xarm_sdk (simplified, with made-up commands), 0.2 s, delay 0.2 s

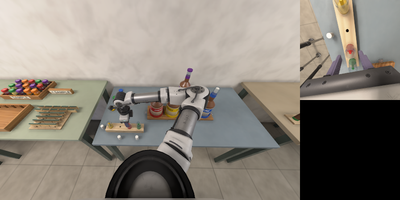R 599 153 855, 0 0 -100, 100 5 0, 52. Base. Head 0 48. Camera 248 0 1463, 67 0 -74, 0 -100 0
arm.set_servo_cartesian([599.0, 152.8, 854.8, -180.0, -0.2, 92.7])
arm.set_gripper_position(404)
base.move(0.0, 0.0, 0.0)
head.move(0.0, 47.9)

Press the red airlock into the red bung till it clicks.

arm.set_servo_cartesian([599.5, 152.3, 821.7, -180.1, -0.2, 92.8])
base.move(0.2, 0.1, 0.0)
